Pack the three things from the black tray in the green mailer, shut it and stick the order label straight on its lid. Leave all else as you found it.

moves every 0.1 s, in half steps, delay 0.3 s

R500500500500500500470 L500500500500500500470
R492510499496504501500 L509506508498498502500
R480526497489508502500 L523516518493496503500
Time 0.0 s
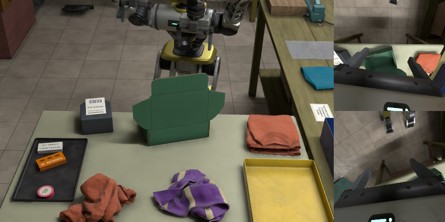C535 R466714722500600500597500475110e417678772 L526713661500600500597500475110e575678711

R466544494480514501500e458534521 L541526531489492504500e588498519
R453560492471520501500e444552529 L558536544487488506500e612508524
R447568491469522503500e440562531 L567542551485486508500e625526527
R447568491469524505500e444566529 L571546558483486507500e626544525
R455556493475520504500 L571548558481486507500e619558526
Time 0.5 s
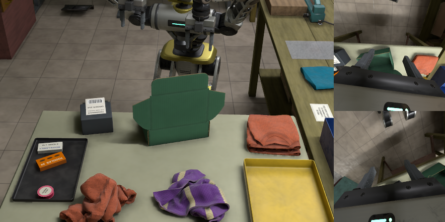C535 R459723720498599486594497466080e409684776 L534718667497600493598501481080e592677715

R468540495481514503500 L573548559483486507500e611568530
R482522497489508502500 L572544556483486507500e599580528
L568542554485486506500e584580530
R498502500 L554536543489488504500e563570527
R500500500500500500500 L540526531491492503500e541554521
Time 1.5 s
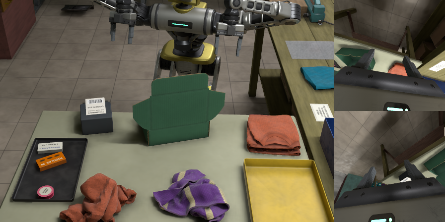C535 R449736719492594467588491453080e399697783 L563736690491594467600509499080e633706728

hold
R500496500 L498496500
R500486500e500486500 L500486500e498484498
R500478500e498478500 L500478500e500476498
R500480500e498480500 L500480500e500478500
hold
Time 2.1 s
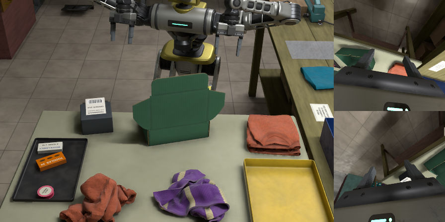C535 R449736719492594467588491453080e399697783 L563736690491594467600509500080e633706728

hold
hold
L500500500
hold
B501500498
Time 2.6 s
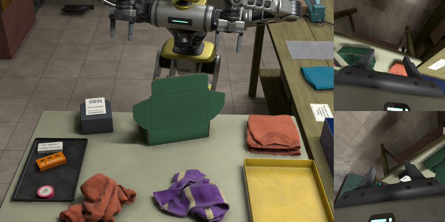C535 R449732719492594467588491453080e399693783 L563732690491594467600509500080e633702728

B504500491
B509500480
R498502500 B514500468
L498500498 B519499456
R498500502 B523499446
B526498438
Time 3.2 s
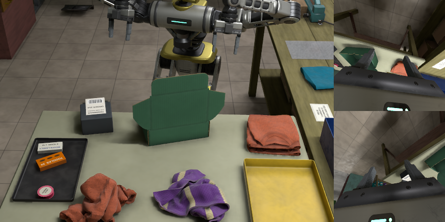C535 R446732719490594467586491449080e399693785 L558732686490594467599509496080e631702723

L498500500 B529498431
B532498426
B533498423
B534498422
B533497423
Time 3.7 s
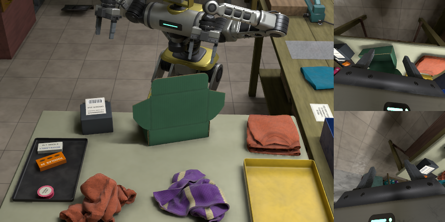C535 R425732726482594471570491429080e396694802 L526732665482594471595509471080e604702681

B532497425
B530498430
B527499436
B523499445
B519499454
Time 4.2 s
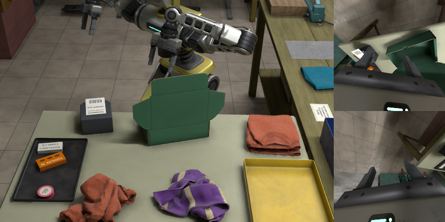C535 R405732740475594477548491413080e399694820 L485732653475594477583509445080e565702646

B515499465
B510500476
R502500498 L502500498 B505500489
R502500498 L504500499 B502500500
B501500508
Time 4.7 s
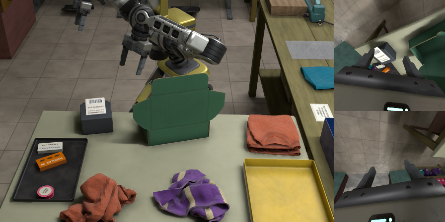C535 R397732749472594481534491406080e402694829 L462732651472594481574509433080e542702633

B502500515
B504500522
R500500498 B506500529
B508500535
B509500542
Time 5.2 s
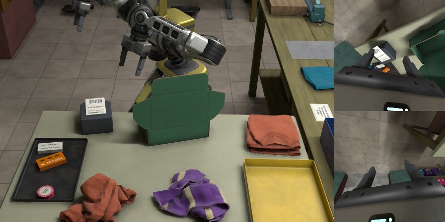C535 R396732746472594480536491407080e401694828 L463732650472594480575509435080e541702632

L502500500 B510501548
B511501554
R500500498 B512501559
B513501564
B514501569
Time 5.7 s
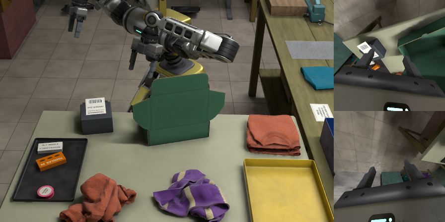C535 R394732725476594476551491415080e384693806 L477732642475594476585509449080e558703639

B515501573
B515501576
B516501579
B516501581
B517501583
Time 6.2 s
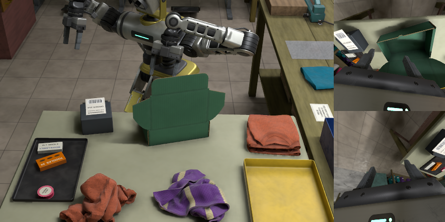C535 R398732695483594471572491431080e368693770 L500732636482594470596509473080e579703654

L502500500 B517501584
L502500500500498500500 B517501585
B517501585
L500500500 B517502585
B517502584
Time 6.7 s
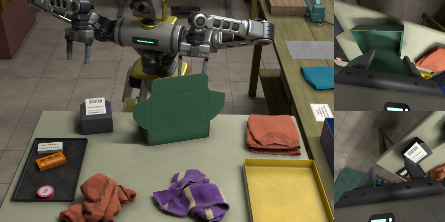C535 R411732664492594467588491453080e362693733 L526732637491594467600509500080e594703673

B517501582
B516501579
B515501576
B514501572
B514501568
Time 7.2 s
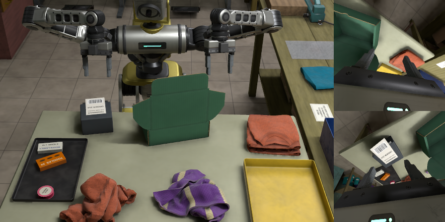C535 R436732636502594466598491483080e367693686 L553732645502594466594509532080e607703701

B513501564
B512501560
L500500500 B511500554
B510500548
L498500498 B509500542
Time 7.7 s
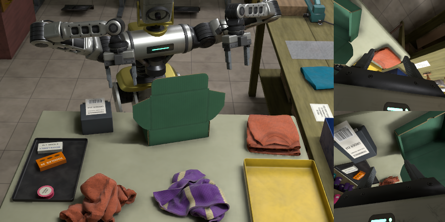C535 R464732619512594468599491511080e386693643 L574733660512594468582509557080e610703732

B507500536
B506500529
R498500500 B504500522
B503500515
R498500502 L500500498500502500500 B501500508
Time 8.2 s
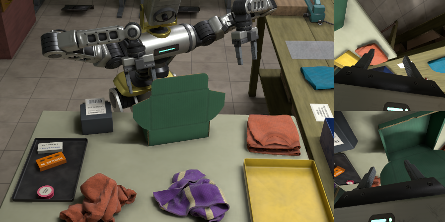C535 R479732613516594470596491525080e398693628 L582733669516594470573509568080e609702744

hold
hold
hold
hold
R481506495502510498483
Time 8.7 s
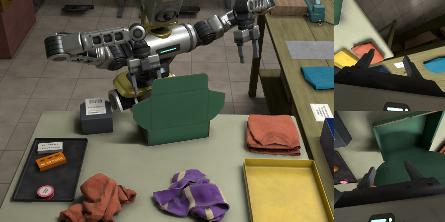C535 R483732612517594471595491529080e403693622 L584733672517594470571509570080e607703749

R460512487504522499500
R435518479509534497500e459558501
R417524474511544498500
R405528472511550498500
R401528472511552498500
R401528472511552496500
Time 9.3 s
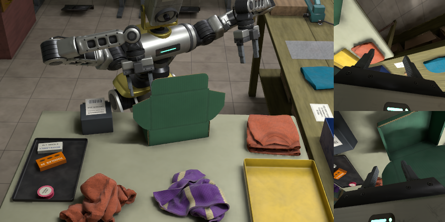C535 R475735610514595471598489514063e397700623 L584733672517594470571509570080e607702749

R405528472511550498500
R430520480508538499500
R457512489506524499500
R471508491504516501500
R475506492502514500500
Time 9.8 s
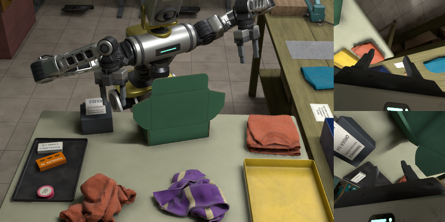C535 R448743602505597478592487463063e384725631 L584733672517594470571509570080e608702749

R475506492502514500500
R475508492502514498500e491508515 Le500502500
R473508492502514498500e489506516
R454514486506524499500e483506532 Le500500500
R426520480509538497500e474510544
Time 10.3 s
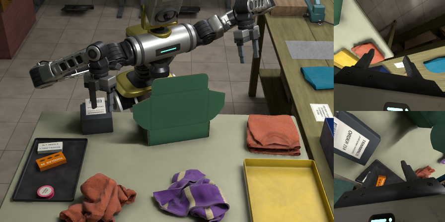C535 R440745599502598480585488450063e382730633 L584733672517594470571509570080e608703749

R409526475511548498500e476512549
R403528472511552498500e478506547
R403528472511552498500e480494545
R403528474511552496500e483482540
R407528475511552496500e489474533 Le500500500
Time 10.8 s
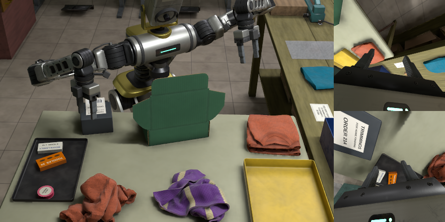C535 R425749595500599486569490428063e377732642 L584733672517594470571509570080e607703749

R413526474511548498500e494468523
R429520478508540499500e497468516
R450514486504528499500e498476510
R471510491502516498500e499488506
R488504496e500494502
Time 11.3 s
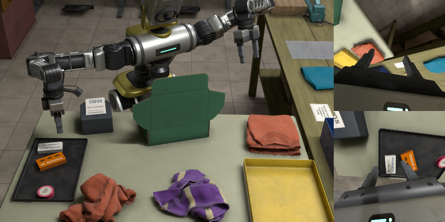C535 R398757587500600498524498403063e374725652 L584732672517594470571509570080e608702749

R498502500e500498502
R500500500500500502500
hold
hold
R500514498
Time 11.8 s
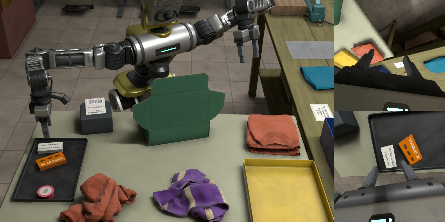C535 R393759586500600500514500401063e373723653 L584733672517594470571509570080e608702749

R500532498
R498550500
R498560500
R498560500
R498556500
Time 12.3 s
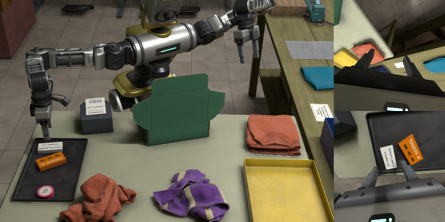C535 R392762585500600500513500401063e373723653 L584733672517594470571509570080e608702749

R500544500
R500530500
R500516500
hold
hold
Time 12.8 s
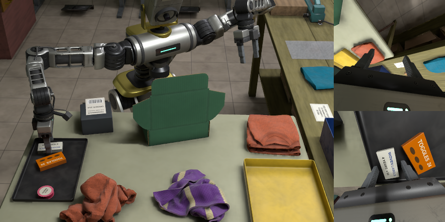C535 R392777585500600500514500401063e373722655 L584733672517594470571509570080e608702749

R500498500500500500497
hold
R500500500500500500497
hold
R500500500500500500497
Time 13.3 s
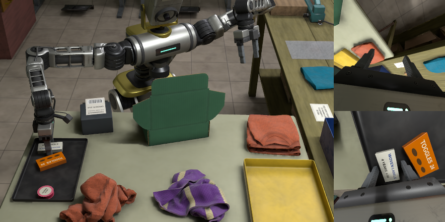C535 R392779585500600500514500401061e373722655 L584733672517594470571509570080e608702749

hold
R500500500500500500497
hold
R500500500500500500497
hold
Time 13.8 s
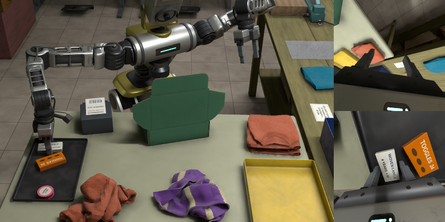C535 R392779585500600500514500401052e373722655 L584733672517594470571509570080e608702749

R500500500500500500497
hold
R500500500500500500497
hold
R500500500500500500497
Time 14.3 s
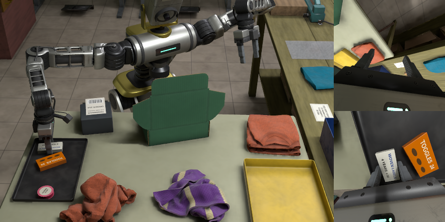C535 R392779585500600500514500401046e373722655 L584733672517594470571509570080e608702749

hold
R500500500500500500497
hold
R500500500500500500497
R500500502
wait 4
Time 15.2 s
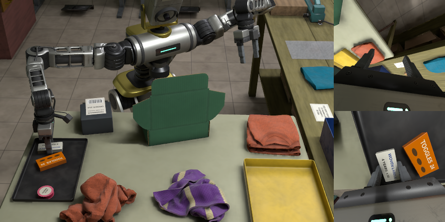C535 R392779586500600500514500401043e373722655 L584733672517594470571509570080e608702749

R500478500
R500454500
R504428501e501508496
R512414504500496500500
R534416514500484500500
R561430524502470500500e503480492
R584460532502458500500e505464497
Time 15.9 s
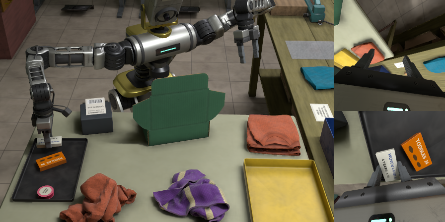C535 R393767586500600500514500401043e373723654 L584733672517594470571509570080e607703749

R597486536502452500500e505472495
R601500539500452498500
R601502539500450498500
R601502539500450498500
R603502539500450500500
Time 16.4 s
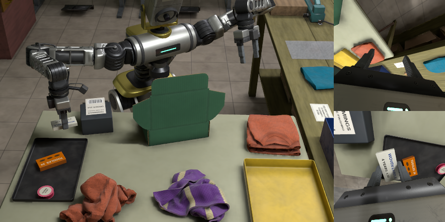C535 R412755593499600500546500411043e374718652 L584733672517594470571509570080e607703749

R603502537500450500500
R601502537502450498500
R602504533502452498500
R605502529500452498500e574542397
R606502521500450500500e590530399
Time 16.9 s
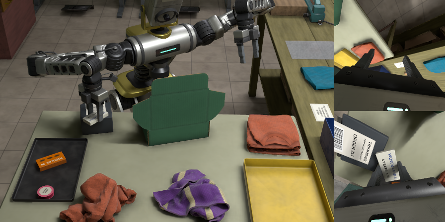C535 R439755604499600499581500441043e381725634 L584733672517594470571509570080e607703749

R607502516500450500500e596512410
R608502510500450498500e599494425
R607500505500450498500e593476438
R601502500500454498500e587464453 Le500500500
R593502499500458500500e577458466
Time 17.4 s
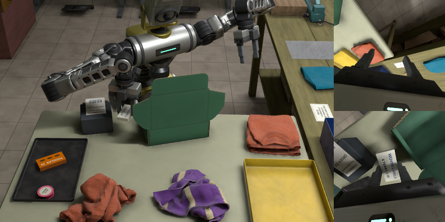C535 R465756610499600500598500479043e400732613 L584733672517594470571509570080e607703749

R571500498500468500500e556462479
R549500498500478498500e538470490
R522502500500490498500
R506500499
hold
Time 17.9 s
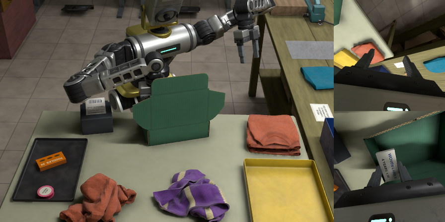C535 R491756611499600500598501521043e424722601 L584733672517594470571509570080e608703749

R500500500
R500504500
R500518500
R500538500
R500558500
R500572500
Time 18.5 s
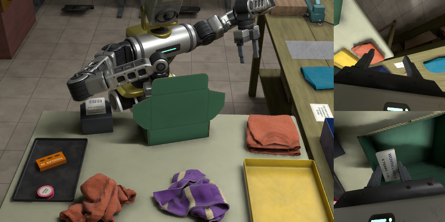C535 R493757611500600500597500523043e424722601 L584733672517594470571509570080e607703749

R500568500
R500556500
R500540500
R498530500
R500516500
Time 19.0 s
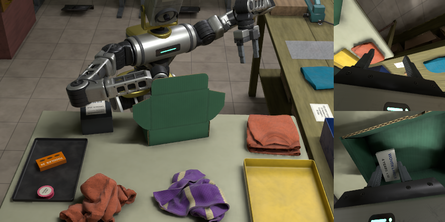C535 R493773611500600500597500523043e422730601 L584733672517594470571509570080e607703749

R500506500500498500512
hold
hold
hold
hold
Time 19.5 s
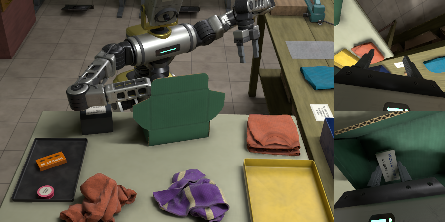C535 R493779611500600500597500524055e422732602 L584733672517594470571509570080e607703749

hold
R500476500
R500452500
R496426499500502500500
R488410500500506500500e500458502
R462414500498514502500e472458512
R429434500496522501516
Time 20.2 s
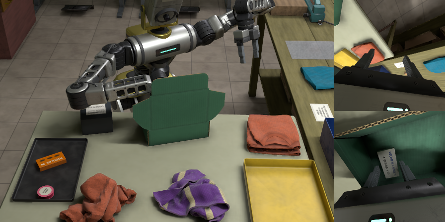C535 R493772611500600500597500524055e422728601 L584733672517594470571509570080e607703749

R405466501495530503500
R393488499495536503500
R390502492495538503500
R391506482493538503500
R395506471493538503500
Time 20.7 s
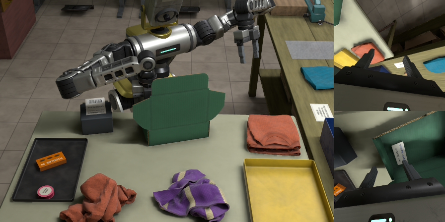C535 R479755610499600497600501508071e411722606 L584733672517594470571509570080e607703749

R399504461495538505500
R403504450495538505500
R406504440493538503500
R407504434493538503500
R410504432493538503500
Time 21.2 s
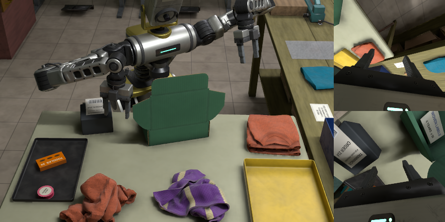C535 R450756604495600493596503473071e388726625 L584733672517594470571509570080e607703749

R410504432493536505500
R410504432493536505500
R410504430493538503500
R412504431493538503500
R415504435493534503500
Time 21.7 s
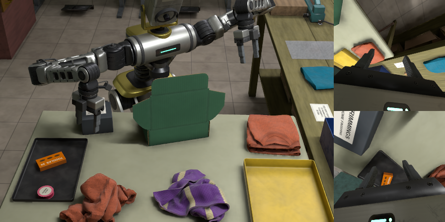C535 R426757587489599491581503441071e380728636 L584733672517594470571509570080e607703749

R425504441493530503500
R441502454493524503500
R461502465495518503500
R483500481
hold
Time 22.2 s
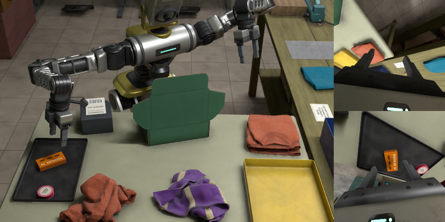C535 R401758569484598490555501417071e380727636 L584733672517594470571509570080e607703749

hold
hold
R500516498
R500532498
R500550500
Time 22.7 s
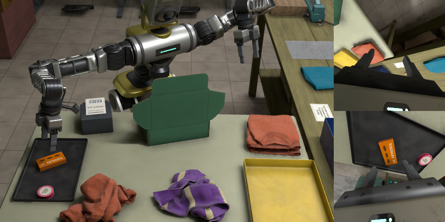C535 R397758566482598490550500414071e381727635 L584733672517594470571509570080e607703749

R500560500
R500562500
R500556500
R500544500
R500530500
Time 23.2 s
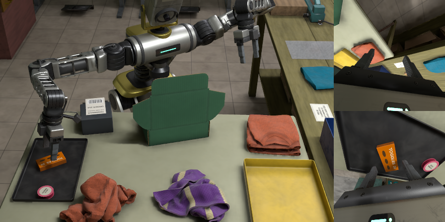C535 R397771566482598490550501414071e379727637 L584733672517594470571509570080e607703749

R500516500
hold
hold
R500498500500500500497
hold
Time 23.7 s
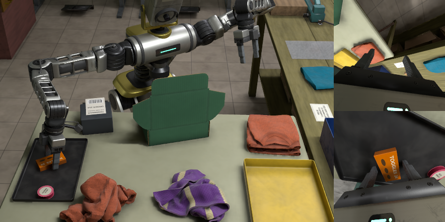C535 R397778566482598490551500414071e379727638 L584733672517594470571509570080e607703749

R500500500500500500497
hold
R500500500500500500497
hold
R500500500500500500497
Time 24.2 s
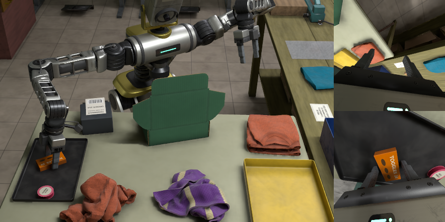C535 R397778566482598490551500414065e379727638 L584733672517594470571509570080e607703749

hold
R500500500500500500497
hold
R500500500500500500497
hold
